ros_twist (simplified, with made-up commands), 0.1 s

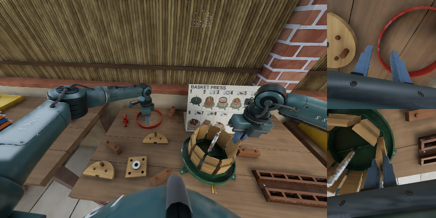R 398 -264 197, 1 0 -100, 0 -100 0, 7. L 586 150 83, 0 -1 -100, 99 17 -1, 34. Base. Camera 114 8 575, 76 7 -64, 9 -100 0

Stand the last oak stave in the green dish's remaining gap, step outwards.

right_twist: {linear: {x: -0.001, y: -0.002, z: -0.024}, angular: {x: 0.00, y: 0.00, z: 0.00}}
right_gripper: {position: 0.000}
left_twist: {linear: {x: 0.000, y: 0.000, z: 0.000}, angular: {x: 0.00, y: 0.00, z: 0.00}}
left_gripper: {position: 0.034}
cmd_vel: {linear: {x: 0.000, y: 0.000}, angular: {z: 0.00}}
